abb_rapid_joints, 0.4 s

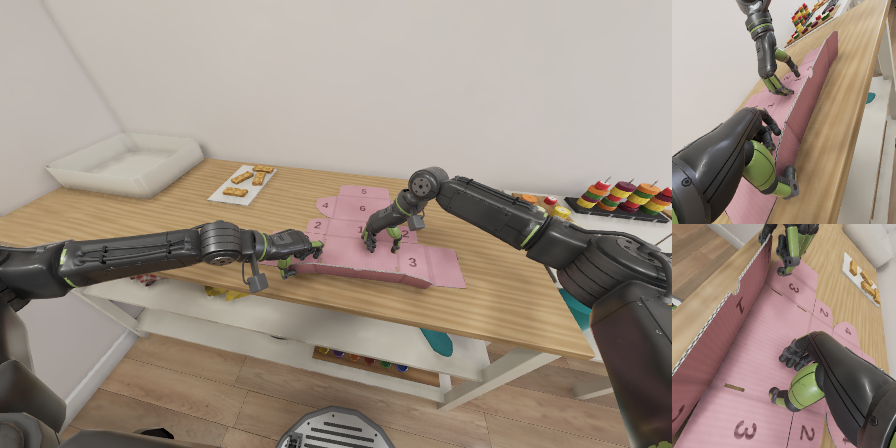R joints 81 26 -83 78 95 -69 -31, 523 -59 24, -4 -20 -98, 17 96 -20, 42, tips 15 19 124, 21 77 126, 4 75 125, -12 76 122, -28 78 109. L joints 76 65 -91 126 56 -34 27, 431 137 31, 16 -17 -97, -66 71 -24, 34, tips 16 -13 109, 15 -80 110, 6 -44 74, -10 -40 66, -21 -39 59. Torso joints 381. Base. Head 8 43. Camera 101 15 495, 72 10 -68, 14 -99 0
T_ROB_R: MoveAbsJ [80.8,26.3,-83.2,78.0,94.5,-68.9,-31.3], vmax, fine, tool0;
T_ROB_R: g_MoveTo 42.2;
T_ROB_R: Set_thumb [15.1,18.7,124.1];
T_ROB_R: Set_index [21.0,76.7,126.0];
T_ROB_R: Set_middle [4.1,75.0,125.4];
T_ROB_R: Set_ring [-12.4,76.1,121.8];
T_ROB_R: Set_little [-27.7,77.7,109.0];
T_ROB_L: MoveAbsJ [75.8,65.0,-91.3,125.9,55.7,-34.1,27.1], vmax, fine, tool0;
T_ROB_L: g_MoveTo 33.5;
T_ROB_L: Set_thumb [15.6,-13.3,109.2];
T_ROB_L: Set_index [15.2,-80.2,110.1];
T_ROB_L: Set_middle [6.0,-43.5,74.2];
T_ROB_L: Set_ring [-9.9,-40.0,65.9];
T_ROB_L: Set_little [-21.3,-39.1,59.4];
Set_torso [380.9];
Set_base [0.0,0.0,0.0];
Set_head [7.9,43.0];

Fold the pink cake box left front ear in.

T_ROB_R: MoveAbsJ [80.4,26.1,-84.4,77.4,93.1,-69.1,-31.1], vmax, fine, tool0;
T_ROB_R: g_MoveTo 39.7;
T_ROB_R: Set_thumb [15.2,18.7,123.8];
T_ROB_R: Set_index [20.0,71.7,125.0];
T_ROB_R: Set_middle [4.1,75.2,125.5];
T_ROB_R: Set_ring [-12.5,75.9,121.8];
T_ROB_R: Set_little [-27.7,77.3,109.0];
T_ROB_L: MoveAbsJ [81.9,57.2,-94.6,110.7,88.5,-30.4,-8.5], vmax, fine, tool0;
T_ROB_L: Set_thumb [14.9,-13.0,109.2];
T_ROB_L: Set_index [15.1,-80.3,110.1];
T_ROB_L: Set_middle [6.0,-43.5,74.3];
T_ROB_L: Set_ring [-9.9,-40.2,65.6];
T_ROB_L: Set_little [-21.2,-39.4,59.2];
Set_base [0.1,0.0,0.0];
Set_head [7.8,43.0];
